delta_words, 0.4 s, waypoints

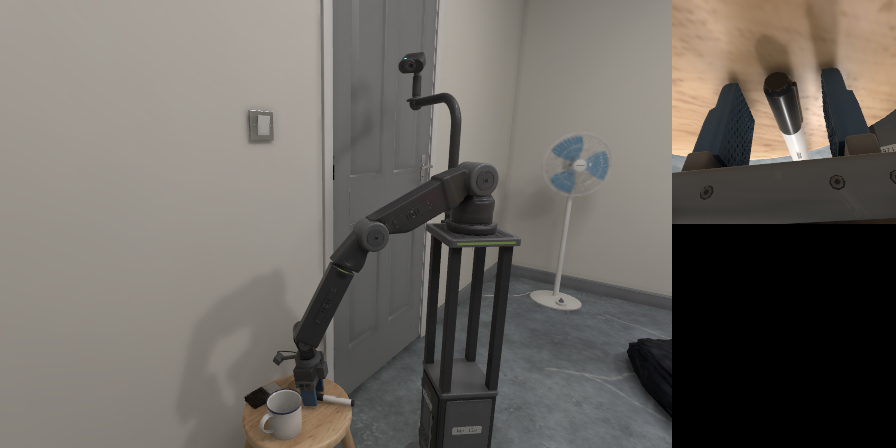R -63 683 872, 14 99 -4, 26 0 97, 50. Camera 1148, 0 22 97, 100 0 0

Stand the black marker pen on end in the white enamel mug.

R right 0 tipaway 0 close 38
